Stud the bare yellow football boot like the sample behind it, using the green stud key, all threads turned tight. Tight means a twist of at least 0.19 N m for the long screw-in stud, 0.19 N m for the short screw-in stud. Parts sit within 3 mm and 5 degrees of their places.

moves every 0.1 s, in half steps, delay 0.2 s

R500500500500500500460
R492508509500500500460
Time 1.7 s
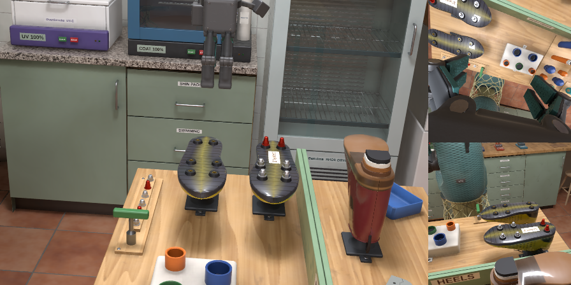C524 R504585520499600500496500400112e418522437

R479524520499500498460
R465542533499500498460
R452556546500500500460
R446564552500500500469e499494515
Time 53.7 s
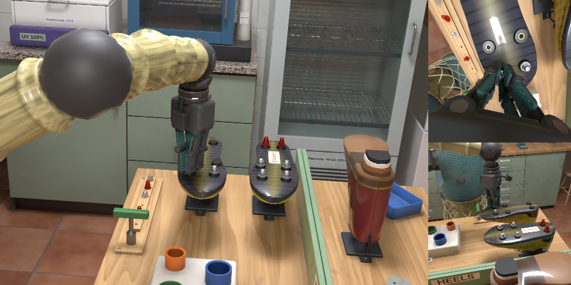C524 R493646557499600500572501431008e460561445

R501498502499608498500
R499498503500612500500e462442536
R499498503500614500500
R498498501500614500500e454444545
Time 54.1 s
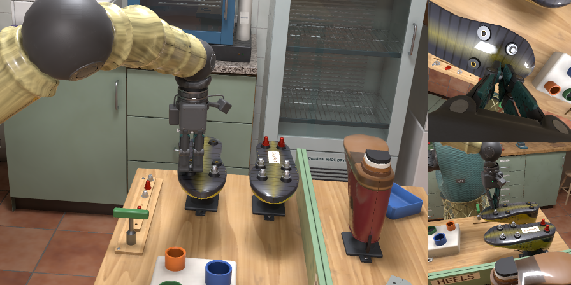C524 R493646557500600500497500400008e453549451

R498498501500614500500
R498498501500614500500e450446553
R498498501500600500500
R499498503500556500500
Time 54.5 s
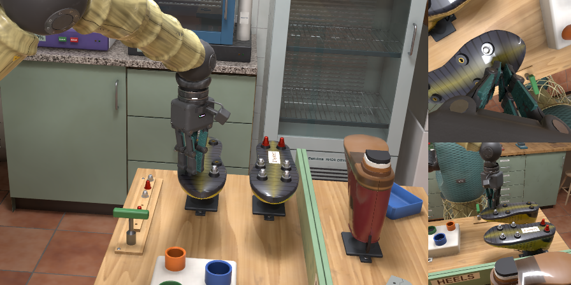C524 R493646557499600500422500438008e443537461

hold
hold
R498498501499498498508
R498496501499490498500
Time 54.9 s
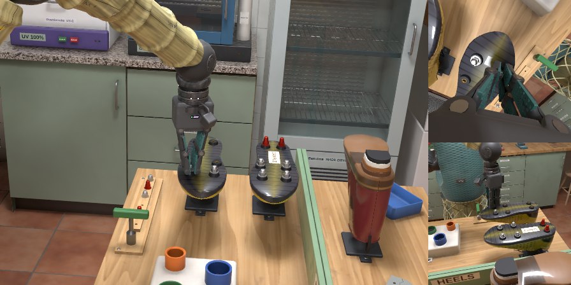C524 R494646557500600500402500481008e437531468

R500498500500450500500e527526468
R502502499500408500500e549548445
R503504497500390500500e552556442
R500500500500386500500e550558447
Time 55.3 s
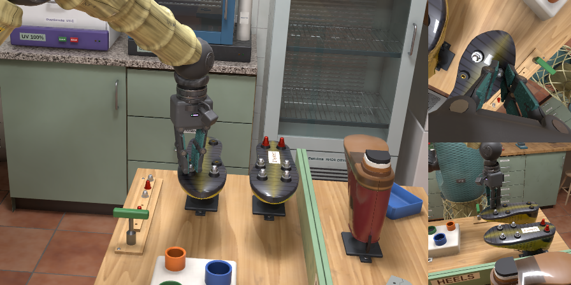C524 R493645558500600500406500465017e439532466

R499500503498388501500e546558455
R501500502497388499500e543558460
R500502500500388500500
R498500501500390500500e536554469
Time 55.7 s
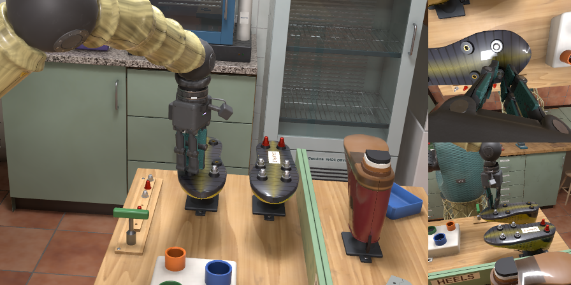C524 R493646557500600500465500406017e450545454

R500500500500392500500e535554471
R500502500500392500500e532552476
R500502500499392498500e529552480
R498500501499392498500e526550483
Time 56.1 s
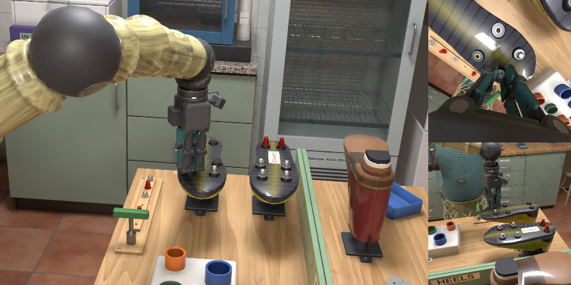C524 R493646557500600500547500412017e458557447

R500500500497392499500e525548485
R500500500498394501500
R501500502500396500500e520544489
R501500502499398498500e520546489
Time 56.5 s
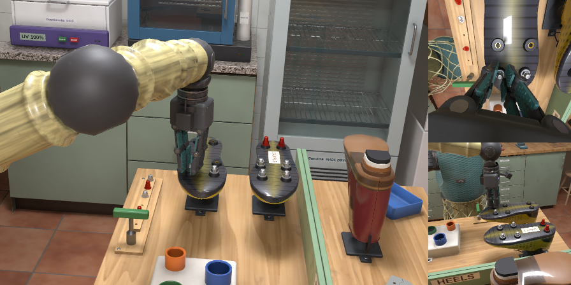C524 R493646557500600500597500475017e464568442

R500500500499398498500
R498500501498396501500e517540494
R498500501498396501500
R500502500500396500500e515540495
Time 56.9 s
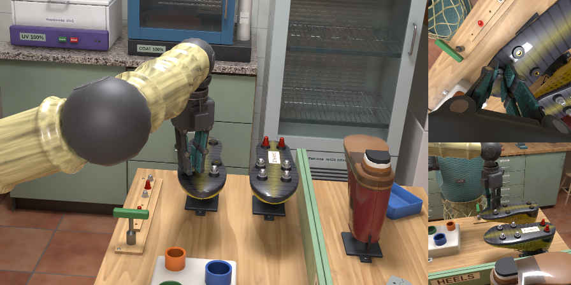C524 R494646557500600500586499551017e468577440

R500500500499398498500e513538496
R500500500499396498500e513540496
R501500502500396500500
R498502501498396501500e510532499
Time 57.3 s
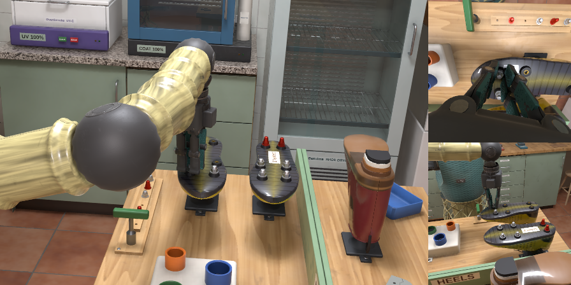C524 R493646557500600500524500597017e471586439

R498500501497396499500e511534501
R500500500500422500490
R500500500500464500500
hold
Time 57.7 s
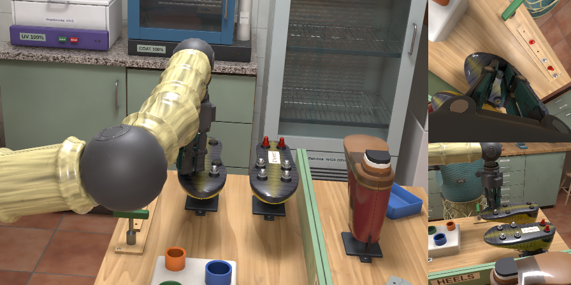C524 R493646557500600500447500585017e473593439

hold
R500500500500524500500e500498500
R500500500500564500497
R500500500501592502500e492472501
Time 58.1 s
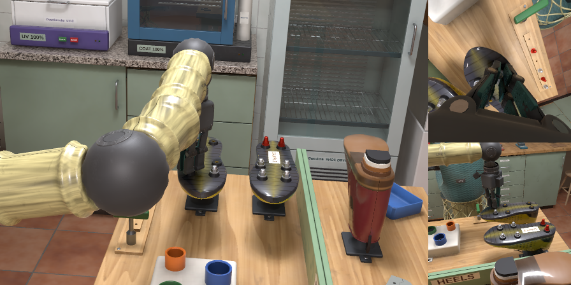C524 R493646557500600500434500575009e474594439

R500500500501602502500e490470501
R500500500500602500500e489470499
R501500502500604500500
R501500502500604500500e487462506
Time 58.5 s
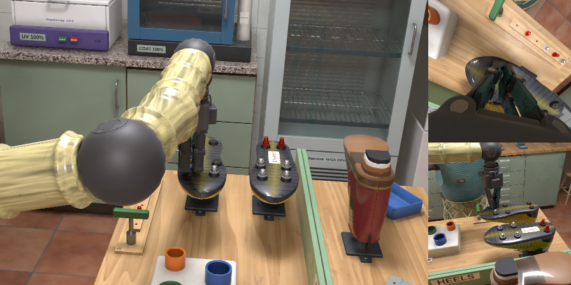C524 R493646557499600500489500599009e472589439

R501500502500602500500e489468504
R501500502500602500500
R500500500500602500500e485462505
R501500502500604500500
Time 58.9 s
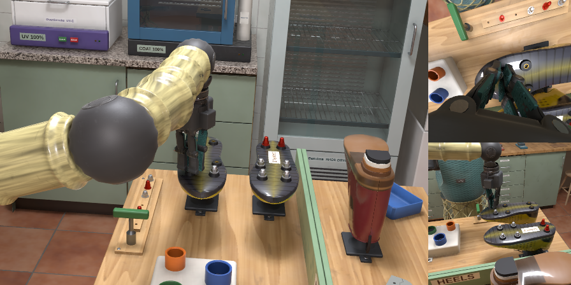C524 R493646557500600500563500578008e470581440

R501498502500604500500e482458508
R501498502500606500500e482460510
R501498502500608500500
R501498502500606500500e475450515
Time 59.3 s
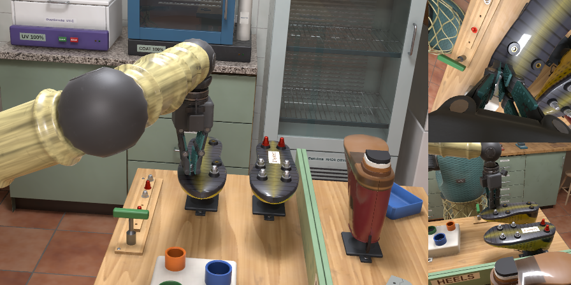C524 R493646557500600500599500510008e466572441

R501498502500608500500e475454515
R501498502500608500500e474452517
R501498502500608500500
R501498502500610500500e468444525
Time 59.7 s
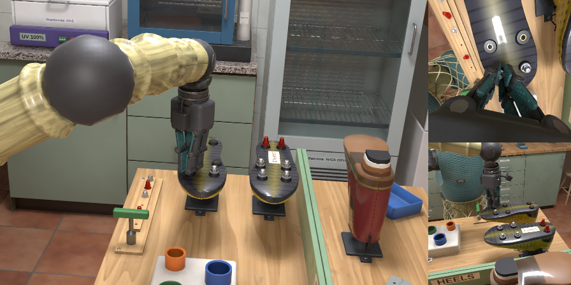C524 R493646557499600500575501434008e461562445

R501498502500612500500e467448528
R501498502500612500500e463444534
R499498503499612498500e458442539
R499498503499612498500
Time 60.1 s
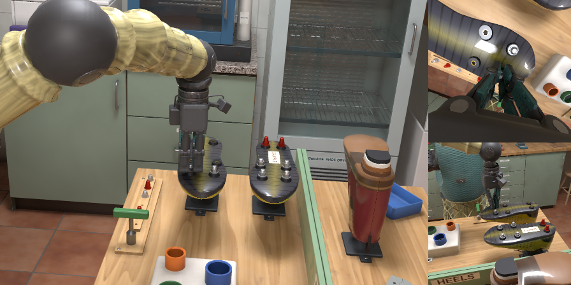C524 R493646557499600500501500400008e454551450

R498500501500614500500e453444548
R498500501500612500500
R498500501500600500500e455454549
R498498501500562500500
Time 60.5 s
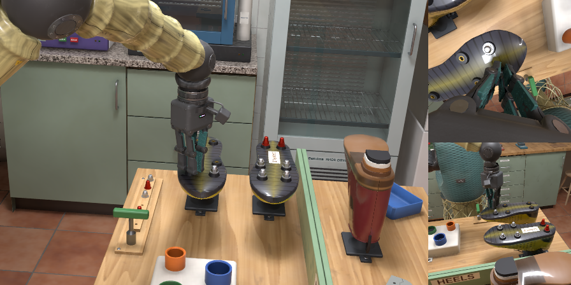C524 R493646557500600500425500434008e445539459

R500498500500526500508
R500498500500508500500
hold
hold
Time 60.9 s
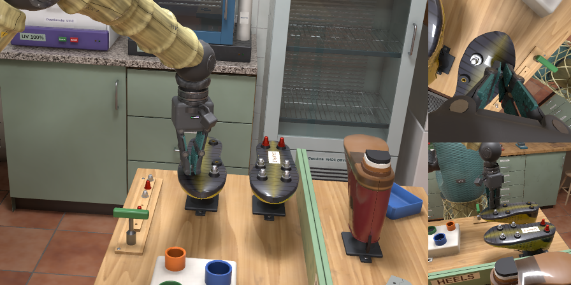C524 R494646557500600500402500480013e438532467

hold
hold
R498482501
R499462503500498500511
R495448510500490500500e490490491
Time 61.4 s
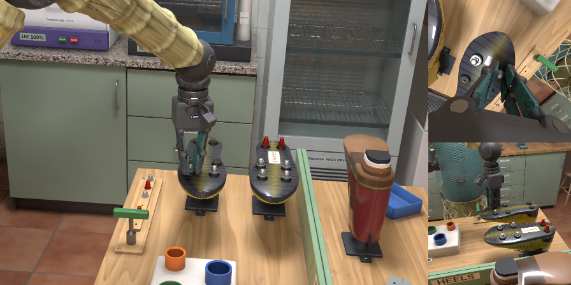C524 R493646557500600500402500480017e438532467

R489448523500478500500e496496493
R476468553500468500500e506504517
R460486583500460500500e514512542
R454498596498456501500e517516556
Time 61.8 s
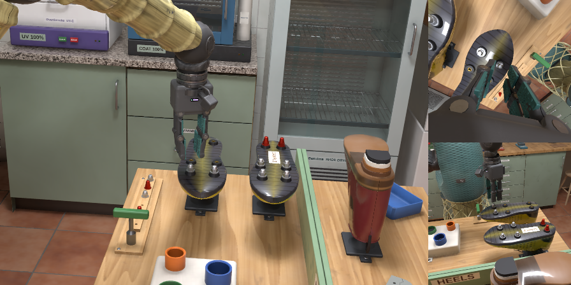C524 R492636559500600500404500472028e436530465

R454500596500456500500e518518559
R454500594500458500500e517520557
R452500596500456500500e519522561
R455500598500456500500e515524564
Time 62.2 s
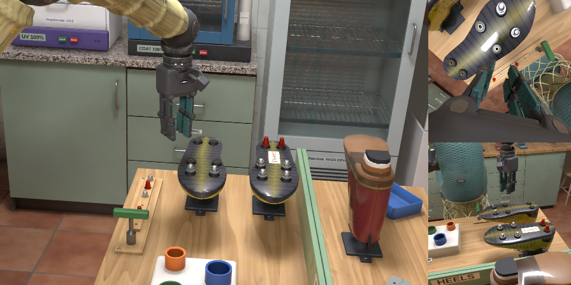C524 R483634579500600500418500443028e439533476

R455506593502456499500e515528564
R457524586502456499500e519534563
R462546576502456499500e523542562
R475574551501456502500e532550544
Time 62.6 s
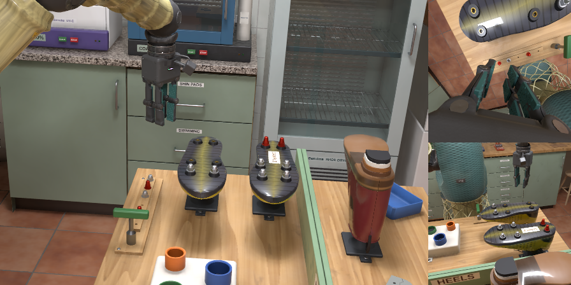C524 R473635600500600499441500419028e442538491

R489594525500458500500e541556526
R498602507502458499500e543556515
R500598500502460499500e539554510
R500584500500472500500e529544511
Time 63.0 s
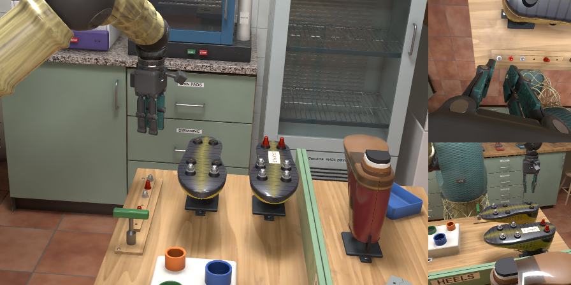C524 R467650612500600499471499404028e449549501

R500566500500484500500e519534513
R499550498e511522509
R499536498502498499500e508516506
R500516500
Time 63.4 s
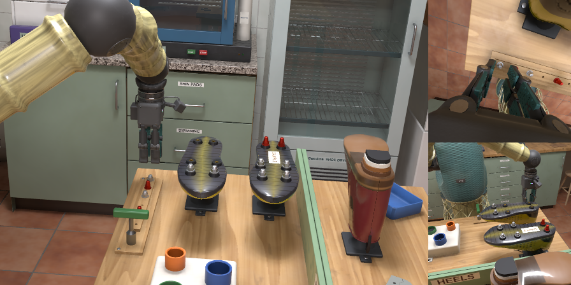C524 R467668612500600500493500400028e456559504

R500504500
hold
hold
R498518501
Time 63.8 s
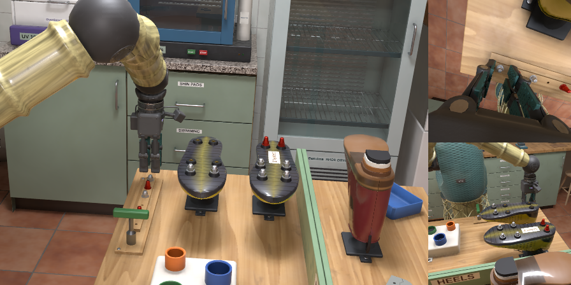C524 R467673612500600500494500400028e457561505

R497536499
R499536498
R500526500
R500514500
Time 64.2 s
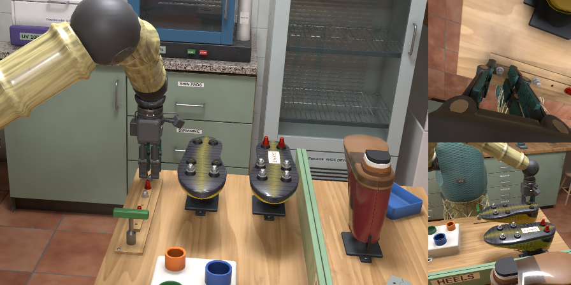C524 R467678611500600500494500400028e457562506

Re506508500
hold
R500500500500500500479
hold
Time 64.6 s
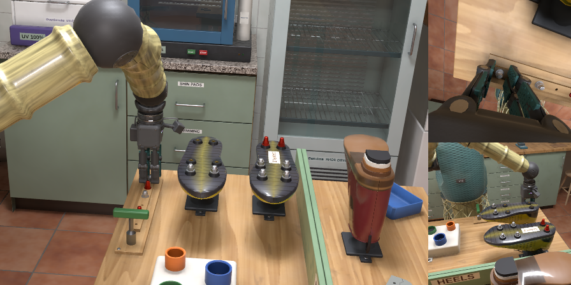C524 R467681612500600500494500400028e458564507

hold
hold
hold
R500498500500500500497
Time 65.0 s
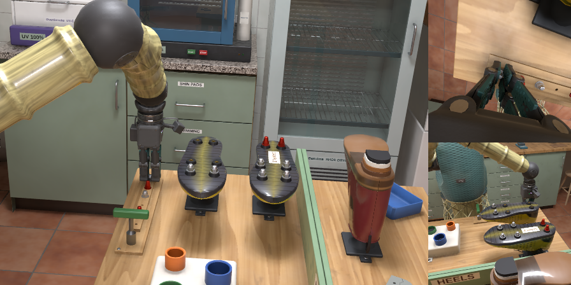C524 R467681612500600500494500400009e458564507

hold
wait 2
R500488500
R500472500500498500500
R500452500500488500500
